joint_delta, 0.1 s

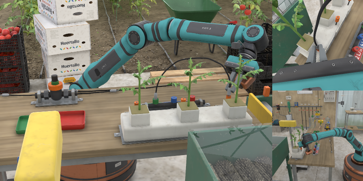R joints -57 41 45 -48 94 -91, 730 715 132, 61 -43 -67, -58 -81 -1, 11. Camera 1975 479 705, -90 -8 -43, -9 100 -1

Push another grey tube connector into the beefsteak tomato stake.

R503499513514493504489
